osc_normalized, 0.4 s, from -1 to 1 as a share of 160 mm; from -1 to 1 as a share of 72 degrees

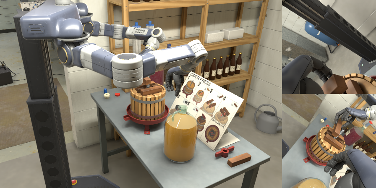R 484 -199 1111, 0 0 -100, -26 97 0, 37, tips 15 21 124, 24 73 125, 6 73 125, -10 40 66, -21 39 60. L 381 130 1060, -2 -28 -96, 93 34 -12, 25, tips 15 -26 124, 24 -66 125, 6 -66 125, -10 -42 56, -22 -42 51. Base. Camera 206 -1167 1604, 12 88 -46, 99 -14 0

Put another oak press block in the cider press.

[0.000, 0.000, 0.000, 0.000, 0.000, 0.000, 0.23, 0.000, 0.000, 0.000, 0.000, 0.000, 0.000, 0.000, 0.000, 0.000, 0.000, 0.000, 0.000, 0.000, 0.000, 0.000, 0.021, 0.015, -0.169, -0.031, -0.023, -0.012, 0.80, -0.011, -0.001, -0.005, 0.000, 0.000, 0.000, 0.000, 0.000, 0.000, 0.003, -0.010, -0.005, 0.000, 0.000, 0.000, 0.000, 0.000, 0.000]
